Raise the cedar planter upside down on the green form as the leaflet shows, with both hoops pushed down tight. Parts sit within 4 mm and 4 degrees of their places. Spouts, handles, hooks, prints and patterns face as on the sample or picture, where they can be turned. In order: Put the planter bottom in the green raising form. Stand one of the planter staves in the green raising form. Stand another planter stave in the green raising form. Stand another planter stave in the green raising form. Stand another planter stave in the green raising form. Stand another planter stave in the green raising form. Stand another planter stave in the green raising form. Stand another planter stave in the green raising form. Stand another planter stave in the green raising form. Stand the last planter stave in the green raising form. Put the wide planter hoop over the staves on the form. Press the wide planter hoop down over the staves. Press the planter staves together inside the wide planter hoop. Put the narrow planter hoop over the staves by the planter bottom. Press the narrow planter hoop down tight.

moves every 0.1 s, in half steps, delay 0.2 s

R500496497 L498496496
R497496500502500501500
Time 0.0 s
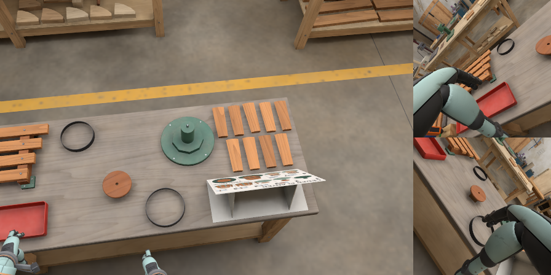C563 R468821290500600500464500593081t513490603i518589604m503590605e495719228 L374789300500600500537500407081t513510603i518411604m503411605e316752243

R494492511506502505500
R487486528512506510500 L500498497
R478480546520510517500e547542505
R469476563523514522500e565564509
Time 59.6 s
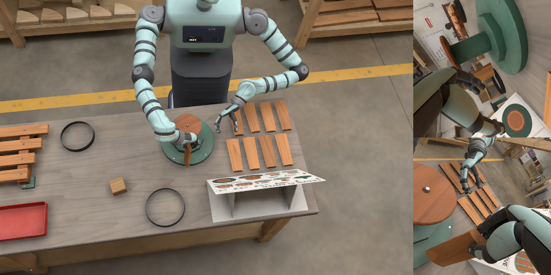C563 R492837413499600496595502531011t513525604i519549605m504549605e447802472 L540856440508551414599501510061t513498605i518424606m504424605e624838511

R435510548506468502500 L510500485535498505500
R467512556499466504500 L511500483536498506500
R490508554496470505500 L513500485537500505500
R501504542499476504500 L511500486536500504500
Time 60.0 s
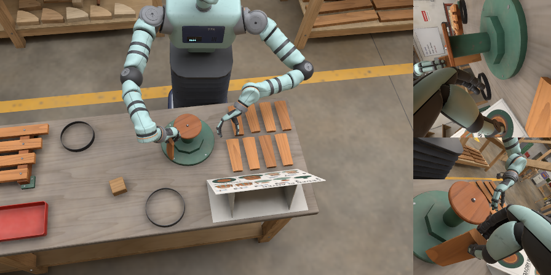C563 R478839422499600499585502553011t513525604i519549605m504549605e435808474 L542858436507572431599502511061t513498605i518424606m504424605e625826505

R504502527500486503500 L511502483536498504500
L511502483536498504500
L508502484536500504500
L508502484535500505500
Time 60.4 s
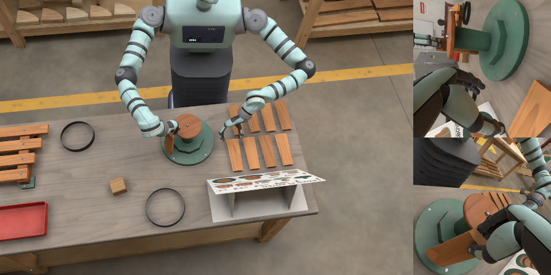C563 R478840427497600497579504562011t513525604i519549605m504549605e432810476 L545859433505588453599501512061t513498605i518424606m504424605e623818499

L511504483535498505500
L512506482536498504500
L512510482536498504500
L512516479535498505500
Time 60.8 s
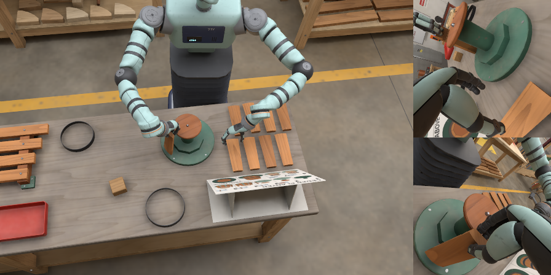C563 R478840427497600498579504562011t513525604i519549605m504549605e432810476 L547861429503598479599500513061t513498605i518424606m504424605e617816494

L512526479525500505500
L513530485514500501500
L508520494
L503504500
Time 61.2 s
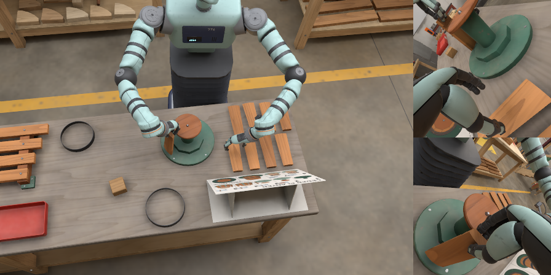C563 R478840427497600498579504562011t513525604i519549605m504549605e432810475 L550867425500600499599500513061t513498605i518424606m504424605e610819489

L500498503500500500500
Rt502516495i498491497m500493496
L499496502
L499496502
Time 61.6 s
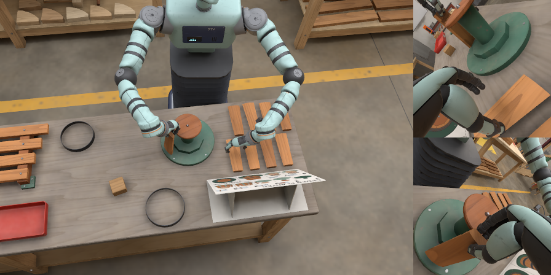C563 R478840427497600498579504562011t513525604i518549605m504549605e432810476 L550868424500600500599500513061t513498605i518424606m504424605e609819489

hold
R502496504
hold
R500496503
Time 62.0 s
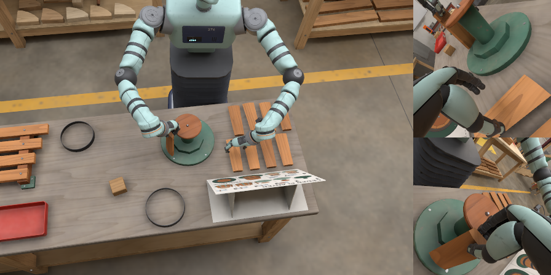C563 R478840427497600498579504562011t514525604i517549605m504548605e432810475 L550868424500600500599500514061t513498605i518424606m504424605e609819488

hold
hold
R505500507501496498500 L502516501
R510502510504490498500 L502538501
R511504512506488499500 L502544501
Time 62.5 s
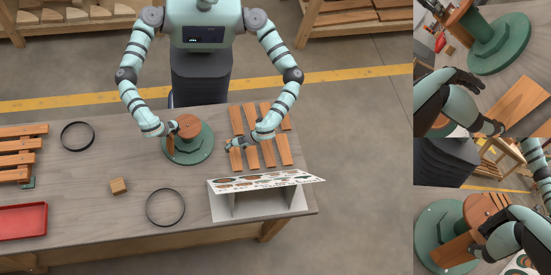C563 R478840427497600498578504562011t514525604i517549605m504548605e433810475 L550869424500600500599500514061t513498605i518424606m504424605e609820489

R511502509503490500500t500516495 L502544501
R511502512501494498500 L499536502500498500500
R510500513503498497500 L497526503t500498500i500502500m500503500
R508500512 L499512504t500496500i500504500m500505500
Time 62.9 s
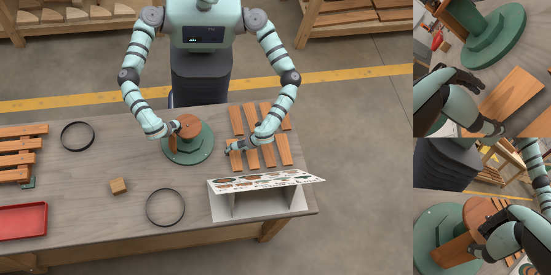C563 R481842429498600501573501568011t514525604i517549605m504548605e435810475 L551879424500600500599500514061t513498605i518424606m504424605e606826489

R507500511500500500500 L500500503t500496500m500505500
R505500509499500502500 Lt500496500i500504500m500505500
R506500508497500503500t499512496i500493497m500496498 Lt500496500i500504500m500505500
R505500507t500504499i500497499m500499499 Lt500496500i500504500m500505500
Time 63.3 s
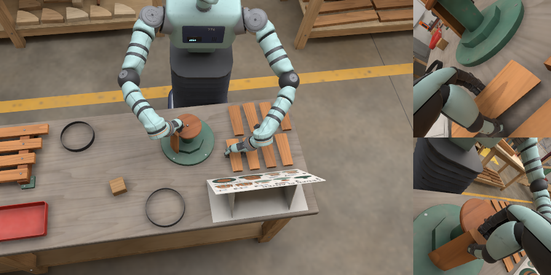C563 R483842431499600501573500568011t514525604i517549605m504548605e435811475 L550882424500600500599500514054t513494605i518428606m504429605e606827489

R503498505499500502500t500499500i500501500m500501500 Lt500501500i500505500m499500500
Rt500499500i500501500m500501500 Lt500499500i500501500m500501500
Rt500498500i500502500m500502500 Lt500495500i500501500
R499498504t500498500i500502500m500502500 Lt500493500m500502500
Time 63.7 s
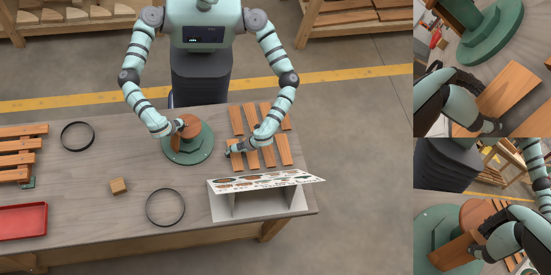C563 R484843431497600500573502568014t514524604i517551605m503550605e435811475 L550882424500600500599500514050t513494605i518431606m503431605e606827489

R499494504t500494500i500507500m500507500 L500492503t500494500i500502500
R500478503t500494500i500508500m500509500 L499472502e501482493
R500464503t499496500 L499452502i500503500
R502460504t499499500 L499446504
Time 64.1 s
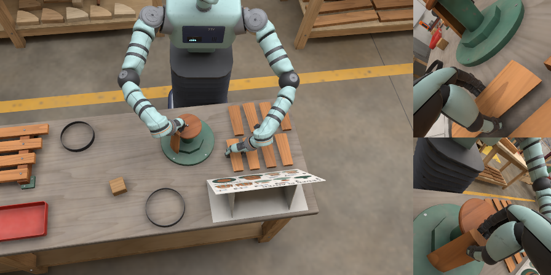C563 R484842432497600500573502568022t514520604i517555605m503554605e435810475 L551881424500600500599500514049t513492605i518431606m503431606e607825489

R501462506i501501500 L499450504i500504499m500503499
R499476504 L500470503t500496499m500503499
Lt500496500i500504500m500503500
R499498502 Lt500496500m500503500
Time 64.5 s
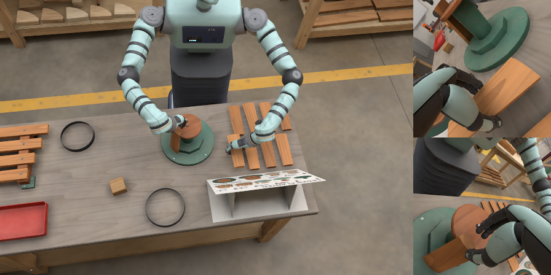C563 R485834432497600500573502568029t513518604i517560605m503560605e435806474 L550871424500600500599500514043t513489605i518434605m503434605e609820488

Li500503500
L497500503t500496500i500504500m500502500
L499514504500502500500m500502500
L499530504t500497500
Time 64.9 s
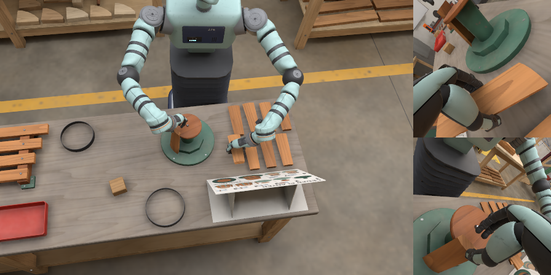C563 R484834432497600500573502568029t513518604i518560605m503560605e435806474 L550871424500600500599500514040t513488605i518435605m503436605e609820488

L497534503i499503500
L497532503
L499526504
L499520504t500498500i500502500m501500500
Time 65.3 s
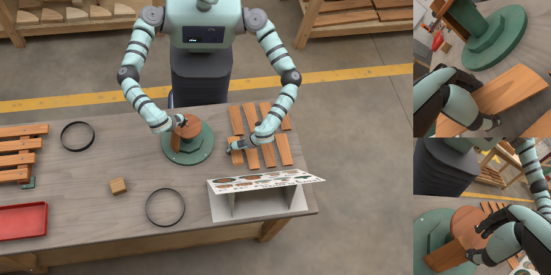C563 R484834432497600500573502568029t513518604i518560605m503560605e435806474 L550877424500600500599500514039t513488605i518435606m503437605e607824489

Lt500499500i500501500m501500500
L500500503t500501500i500499500m500499500
Lt500502500i500498500m499498500
L499496502t500502500i500497500m499498500
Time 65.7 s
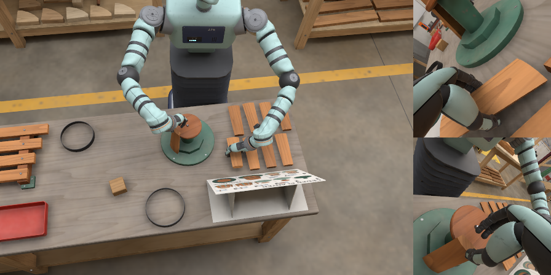C563 R484834432497600500573502568029t513518604i518560605m503560605e435806474 L550881424500600500599500514039t513488605i517435606m504437605e606826489

Lt500503500i500497500m500497500
Lt500506500i500494500m500493500
L500496503t500509500i500491500m500489500
hold
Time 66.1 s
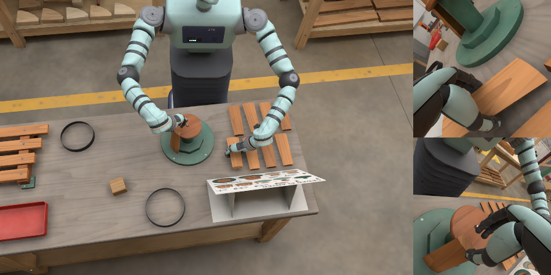C563 R484834432497600500573502568029t513518604i518560605m503560605e435806474 L550882424500600500599500514045t512491605i517432606m503434605e606826489

hold
Lt500500499
Lt500499500
hold
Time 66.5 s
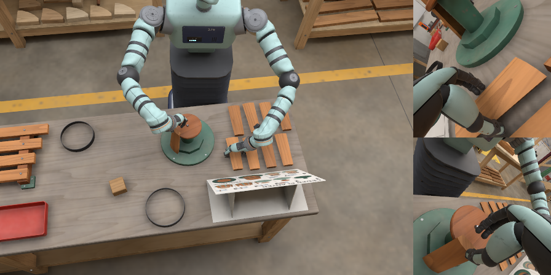C563 R484834432497600500573502568029t513518604i518560605m503560605e435806474 L550882424500600500599500514061t512498605i517424605m503424605e606826489

Li500500499
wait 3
L500496510499500502500t500499500i500504501m500503500
L500496516499498502500t500497500i500507501m500505500
L500496513i500506500
Lt500497500m500505500
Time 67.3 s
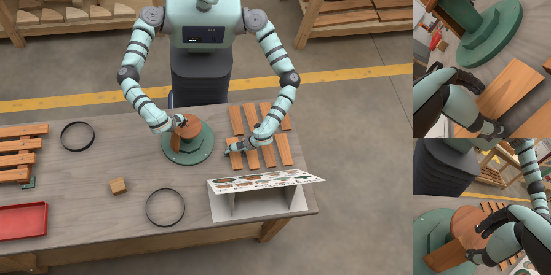C563 R484834432497600500573502568029t513518604i518560605m503560605e435806474 L550881426499600500599501514057t512497605i517427606m503426605e608826490

Lt500497500i500504500m500505500
Lt500497500i500505500m500505500
Lt500501500i500502500m500505500
Lt500498500m501500500
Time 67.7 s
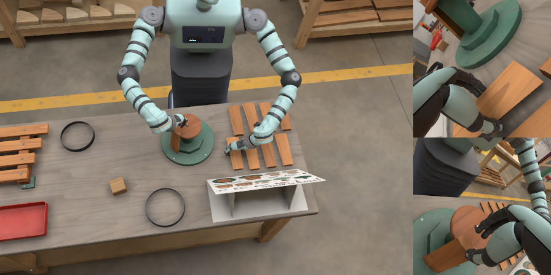C563 R484834432497600500573502568029t513518604i518560605m503560605e435806474 L550881426499600500599501514050t513495605i517432605m503432605e608826490

Lm500499500
Lt500496500i500501500m500499500
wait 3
R521490522501506498500 L500468503
R541482544501512496500 L499440507496502502500
R559478561502516494500 L496430517489508507500e526470509
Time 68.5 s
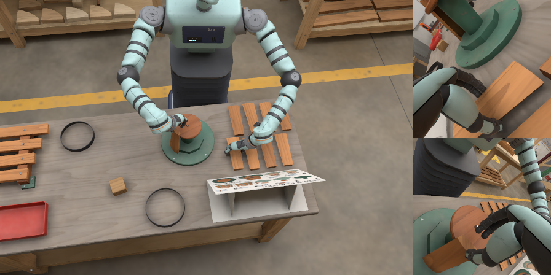C563 R485834432497600500573502568029t513518604i518560605m503560605e434806475 L550881426499600500599501514051t512495605i517431605m503431606e609825490

R570474573504518493500 L493430528481516510500
R574476577504518493500 L492444535476518514500
R576478575504520493500 L491462536475518515500
R577480576505520491500 L491474534475520515500
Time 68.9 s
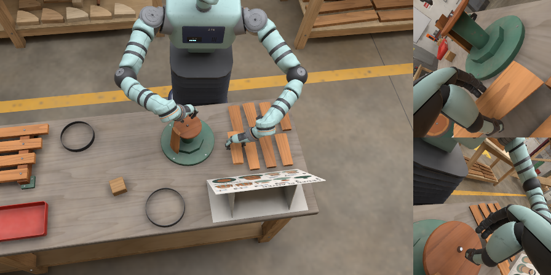C563 R499830445501600502581498558029t513518604i518560605m503560605e431810476 L549866430493599489600507506051t512495605i517431605m503431606e617820495

R577480576505520491500 L491482534476520514500
R576482575505520491500e525520498 L491488534476520514500
R571484574503518490500e528520497 L489490535476520514500
R560488565502516491500e525514498 L489490535475520515500
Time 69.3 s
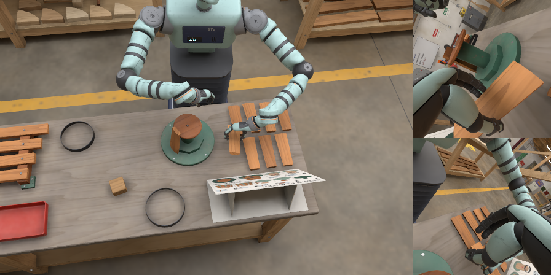C563 R517826461506600503589493545029t513518604i518560605m503560605e435813475 L547861437479594472598518489051t512495605i517431605m503431606e623825502

R546492548502512494500 L491492534475520515500
R524494527 L489492532476518514500
R507496511501502498500 L489492532476520514500
L488492534475520515500
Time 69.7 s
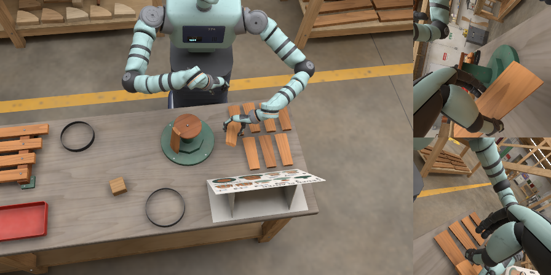C563 R529824473511599504593488536029t513518604i518560605m503560605e439814474 L545859444464584459592525470051t512495605i517431605m503431606e627831509

L488492534475520515500
L489492532476520514500
L489492532476520514500
L489494532476518514500
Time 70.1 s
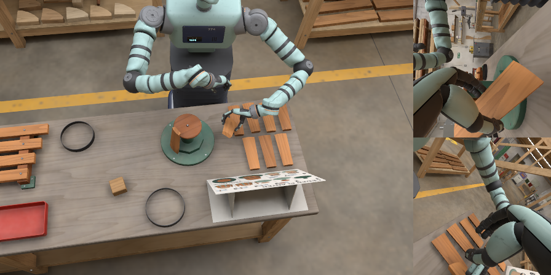C563 R530824473512599504593488535029t513518604i518560605m503560605e439814474 L542858450448570451583528452051t512495605i518431605m503431606e627839516

L489494532475518515500
L487492531475520515500
L487492531476520514500
L487492531476520514500
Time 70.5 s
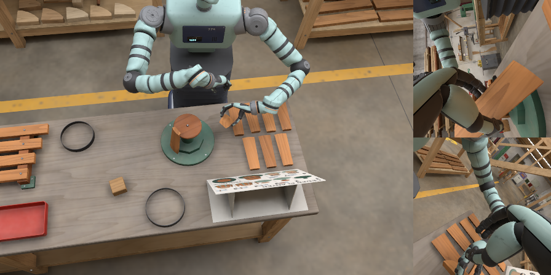C563 R530824473512599504593488535029t513518604i518560605m503560605e439814474 L540856457434553447572526435051t512495605i518431605m503431606e626847522

L487494531475520515500
L487494531475520515500
L489492530474518512500
L489492530474518512500
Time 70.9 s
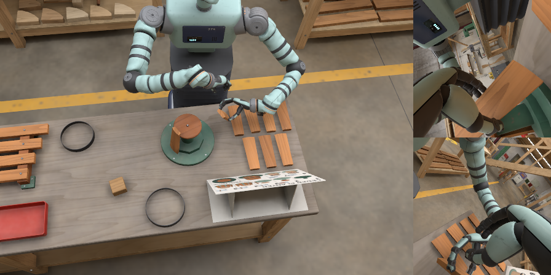C563 R529824473512599504593488535029t513518604i518560605m503560605e439814474 L537855464421535450558519421051t512495605i518431605m503431606e622854526

L489492530476520514500
L488494527479518513500
L490494525480516512500e490510500
L491494521482514509500
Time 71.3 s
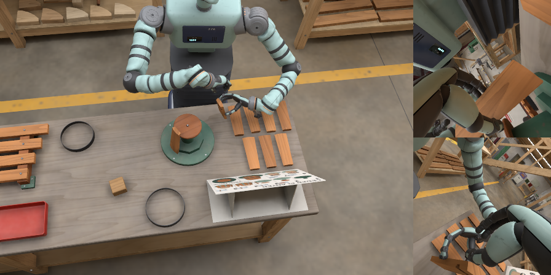C563 R529824473512599504593488535029t513518604i518560605m503560605e439814474 L535853470411517457544508411051t512495605i518431605m503431606e619858529

L492496516486510507500
L494496511492506504500
hold
hold
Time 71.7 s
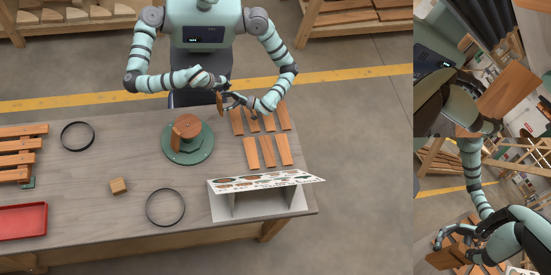C563 R529824473512599504593488535029t513518604i518560605m503560605e440814474 L533852474407506464536500407051t512495605i518431605m503431606e618859529

hold
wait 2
R496498502
hold
hold
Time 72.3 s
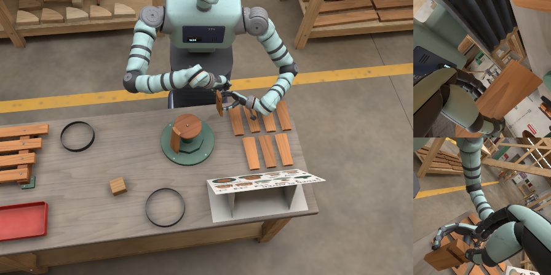C563 R529824473512599504593488535029t513518604i518560605m503560605e439814474 L533852474407505465535500406051t512495605i518431605m503431606e618859529

hold
R497518500501498493500
R497536497502498488500
R497538497
R499530502500500497500
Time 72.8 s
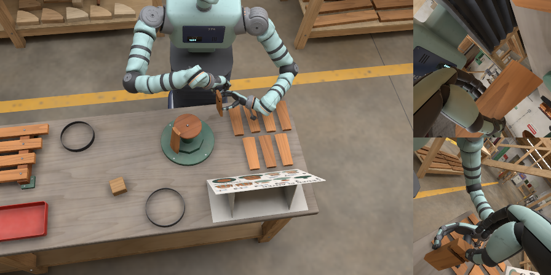C563 R529827473515599505592484536029t513518604i518560605m503560605e438820476 L533852474407505465535500406051t512495605i518431605m503431606e618859529

R502516504
hold
hold
Rt500503500i500497500m500498500
